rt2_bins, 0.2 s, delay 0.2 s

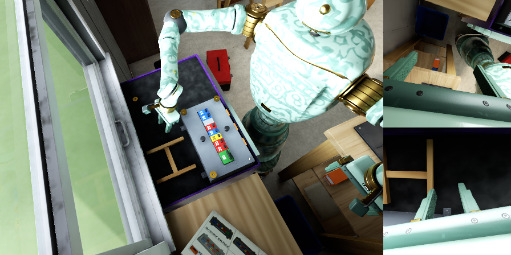R 580 -206 93, 35 -1 -94, -4 -100 -1, 43. L 347 368 303, -2 0 -100, -23 -97 0, 110. Base. Camera 676 194 907, -20 -35 -91, -77 63 -8

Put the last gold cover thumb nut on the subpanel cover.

0 131 87 121 130 132 118 155 128 128 128 128 128 128 0 128 128 128
